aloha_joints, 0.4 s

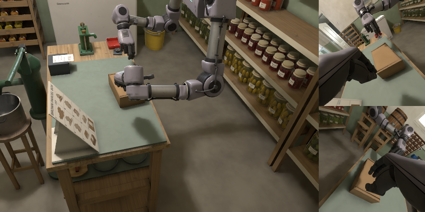R joints -2 11 107 -126 102 97, 325 -114 984, 0 8 -100, -11 99 8, 27, tips 15 26 124, 22 68 125, 5 68 125, -11 40 66, -27 38 59. L joints 0 22 96 -112 85 106, 382 170 976, -1 -18 -98, -21 96 -18, 0, tips 15 -39 125, 21 -51 126, 5 -52 126, -11 -40 66, -27 -38 59. Torso joints 599. Base. Camera 518 1134 1726, -22 -72 -66, -97 24 6
[0.005, 0.383, 1.669, -1.951, 1.491, 1.844, 0.00, 0.015, -0.039, 0.125, 0.021, -0.051, 0.126, 0.005, -0.052, 0.126, -0.011, -0.040, 0.066, -0.027, -0.038, 0.059, -0.037, 0.192, 1.861, -2.199, 1.783, 1.687, 0.28, 0.015, 0.026, 0.124, 0.022, 0.068, 0.125, 0.005, 0.068, 0.125, -0.011, 0.040, 0.066, -0.027, 0.038, 0.059, 0.599, 0.000, 0.000, 0.000]

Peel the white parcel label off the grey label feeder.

[0.005, 0.383, 1.668, -1.951, 1.491, 1.844, 0.00, 0.016, -0.045, 0.124, 0.021, -0.048, 0.125, 0.005, -0.049, 0.125, -0.011, -0.040, 0.063, -0.027, -0.038, 0.057, -0.079, 0.346, 1.731, -1.961, 1.404, 1.676, 0.28, 0.015, 0.026, 0.124, 0.022, 0.068, 0.125, 0.005, 0.068, 0.125, -0.011, 0.040, 0.066, -0.027, 0.038, 0.059, 0.599, 0.000, 0.000, 0.000]
